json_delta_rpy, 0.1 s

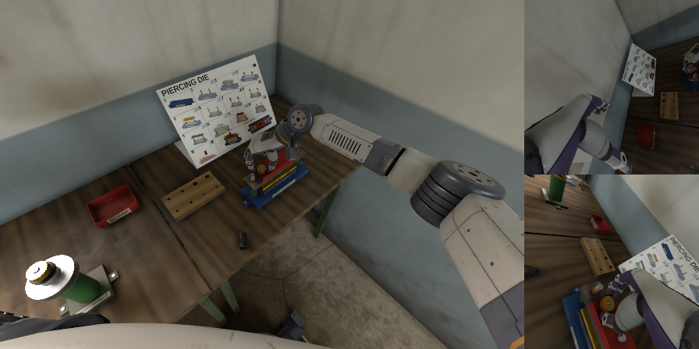R 585 87 988, 2 2 -100, 7 100 2, 31, tips 15 24 124, 24 70 125, 6 70 125, -10 41 65, -21 39 59. L 358 516 1380, 0 0 -100, -100 0 0, 96, tips 15 12 123, 21 -106 124, 4 -106 125, -13 -107 122, -28 -104 102. Base. Head 9 51. Camera 126 12 1518, 63 10 -77, 16 -99 0

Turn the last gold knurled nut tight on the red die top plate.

{"right": {"grip": 0.33}}
